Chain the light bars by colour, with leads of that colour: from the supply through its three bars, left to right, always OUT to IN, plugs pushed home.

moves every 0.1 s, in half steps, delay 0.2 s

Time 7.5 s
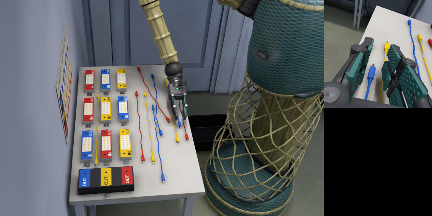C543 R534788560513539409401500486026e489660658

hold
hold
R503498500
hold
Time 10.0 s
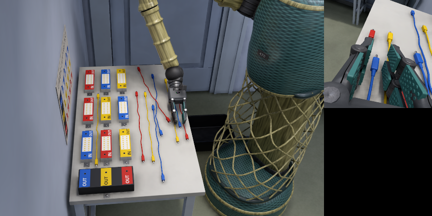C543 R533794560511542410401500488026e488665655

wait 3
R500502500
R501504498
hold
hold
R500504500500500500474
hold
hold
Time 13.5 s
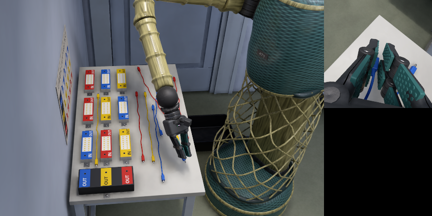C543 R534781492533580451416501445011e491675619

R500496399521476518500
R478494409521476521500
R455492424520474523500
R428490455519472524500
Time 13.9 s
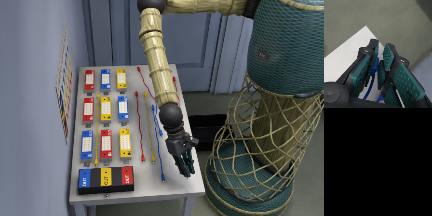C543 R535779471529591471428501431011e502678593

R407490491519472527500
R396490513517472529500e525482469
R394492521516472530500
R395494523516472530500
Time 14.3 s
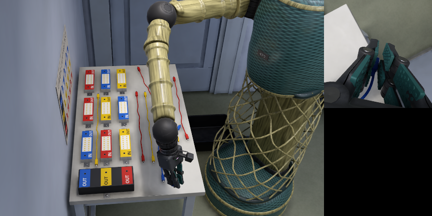C543 R519778463517598489444500417011e509679582

R395496525516472533500
R394494527514470533500
R394494527511470533500
R391492527509472535500
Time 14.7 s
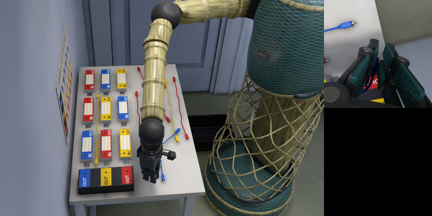C543 R496776467496600502463500407011e512676578

R391494527508472533500
R390494529506472532500e496482510
R387494529505474531500
R387494529503480524500
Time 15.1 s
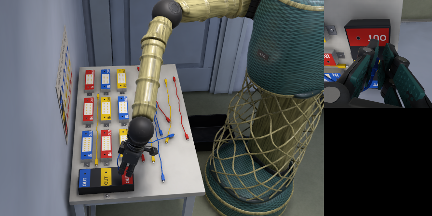C543 R473775472472596505484500401011e512674579

R388498527500488516500
R412510519498494509500
R447524512
R476522506
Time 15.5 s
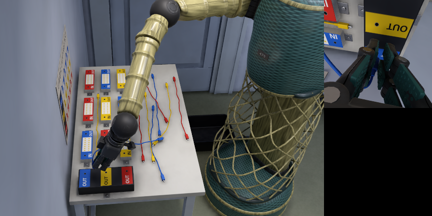C543 R450774477458591502496500400011e509677582

hold
R497500503
hold
hold
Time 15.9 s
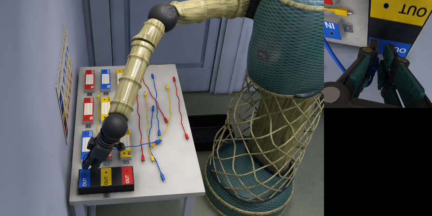C543 R445778478457590501497500400011e509680582

hold
hold
R500500500
hold
hold
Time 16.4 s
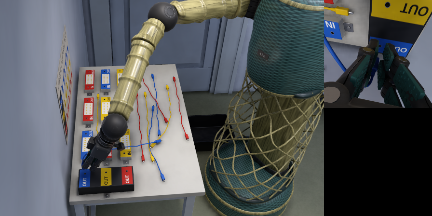C543 R445778478457590501497500400011e509680582

hold
R503500500
R504504498
R504508498
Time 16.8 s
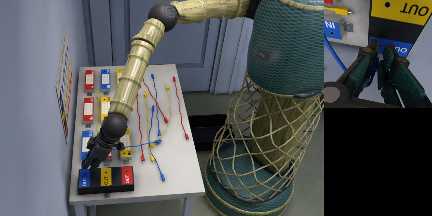C543 R445778478457590501497500400011e509680582

R504510498
R505510497502498501500
R503510497
R501510498
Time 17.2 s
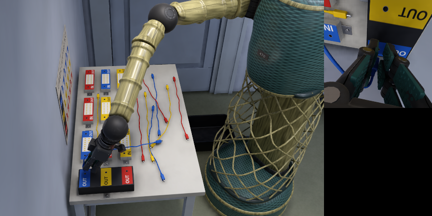C543 R446780478457590501497500400011e509681581

R501510498
R503510500
R502510501
R500510500
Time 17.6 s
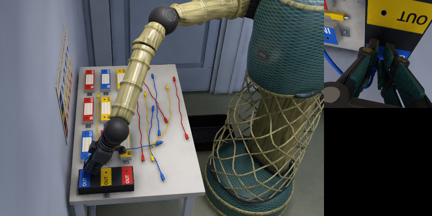C543 R446782477457590501498500400011e509683581

R500510500
R501512498
R501514498
R501516498
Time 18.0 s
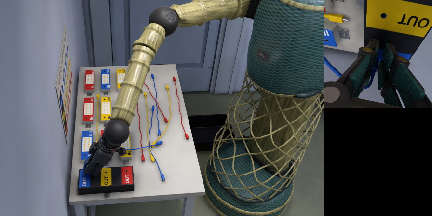C543 R446784478456590501498500400011e509684580

R500518500500500494500
R500520500499500489500
R500524500499500486500
R500526500499500483500
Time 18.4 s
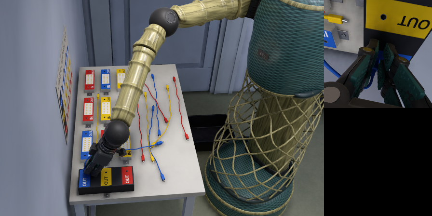C543 R446785477458591501497500400011e509685580

R500524500499500486500
R502530501
R503536500501500493500
R503540500
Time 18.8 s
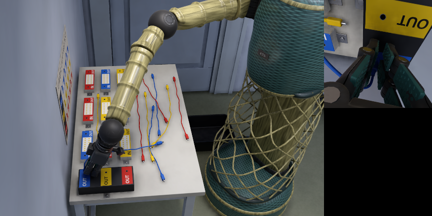C543 R446785477463593500497499400011e509688581

R503544500
R497506497500500500500
hold
hold
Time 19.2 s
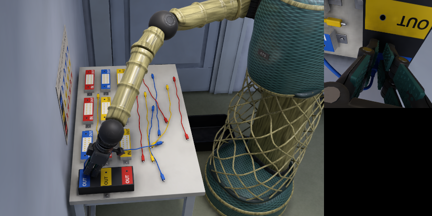C543 R446785477463593501497500400011e509688581

hold
hold
hold
R498508499
R498510499
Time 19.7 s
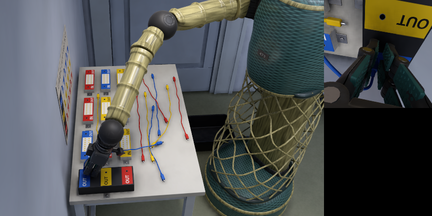C543 R446785477464593501497500400011e509688581

hold
hold
R498502499500500500500
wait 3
R500500500500500500500
hold
hold
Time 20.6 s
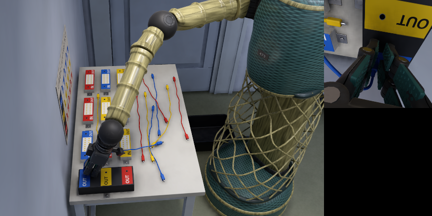C543 R446785477464593501497500400011e509688581

hold
R500500500500500500515
hold
hold
hold
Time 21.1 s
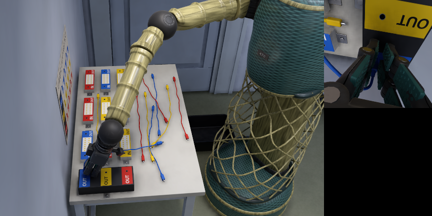C543 R446785477464593501497500400019e509688581

R503498500
R510486498
R525470498498498499500
R558454503499496492500
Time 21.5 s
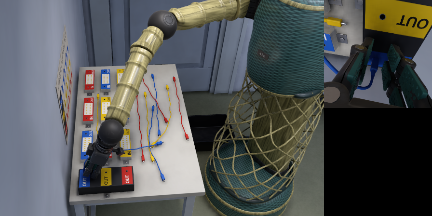C543 R446784477464593501497500400026e509687581

R587450507500494482500
R597464511501488466500
R596480512501484453500
R590490512502484449500
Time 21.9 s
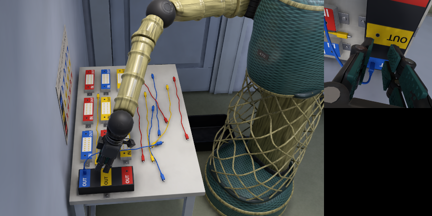C543 R463775479477597499503500400026e505677588

R590492512505484449500
R592492514507484450500
R589492517507482450500
R581500531508482448500
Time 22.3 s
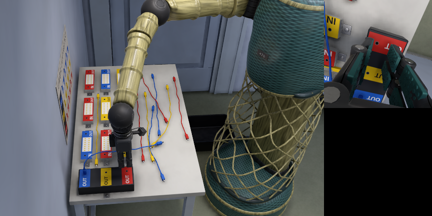C543 R483773482512599502515500401026e501682594

R571506546511484448500
R557512563514484448500e488548516
R540516575514482451500e486554522
R528520583515482452500e486564525
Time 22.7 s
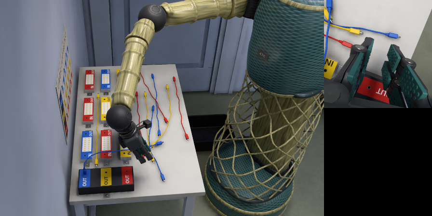C543 R498773492546588513527500404026e498692598

R521526588518482452500e492566522
R516524585518484452500e494568513
R518524585520484453500e498560514
R521536588517486462500e493560523
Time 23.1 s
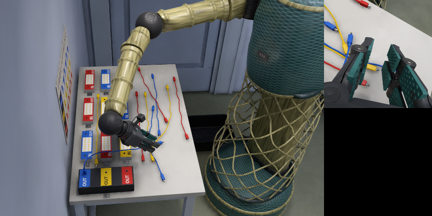C543 R502778510570565529539499408026e495704603

R521544582514488472500e491552532
R514544554509494484500e496540520
R507538525
R505522507501498498500
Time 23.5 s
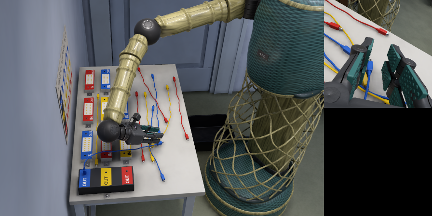C543 R506786526579546540546500411026e494715609

hold
hold
hold
hold
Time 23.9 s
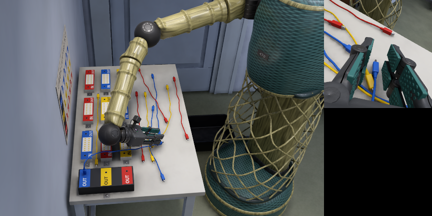C543 R506789527579546541546500411026e494716609

R503502500
R504504498498496506500
R507504498496494510500
R508502497495492512500
